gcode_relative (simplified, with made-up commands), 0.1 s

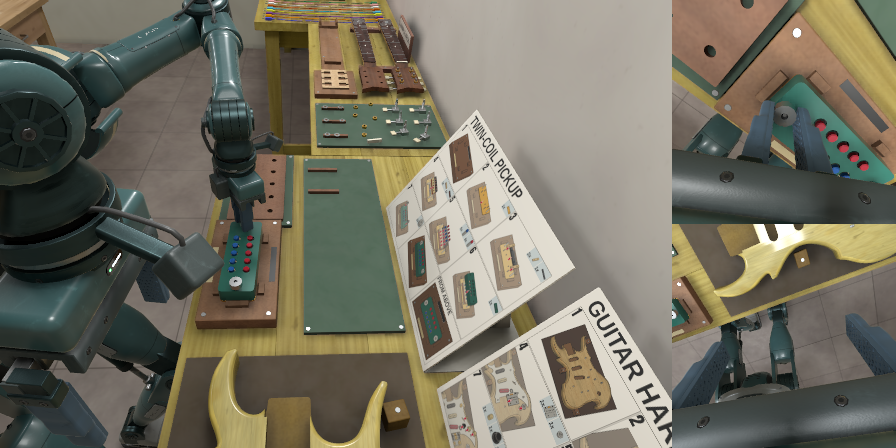R 364 -220 1163, 0 0 -100, 0 -100 0, 110. L 336 198 919, 0 0 -100, 63 -78 0, 19. Base. Camera 525 -386 1471, -2 73 -68, 100 7 5

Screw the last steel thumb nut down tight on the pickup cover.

T2 G91 G1 X0.1 Y-1.0 Z0.9 A0.0 B0.0 C-11.5 S13.2
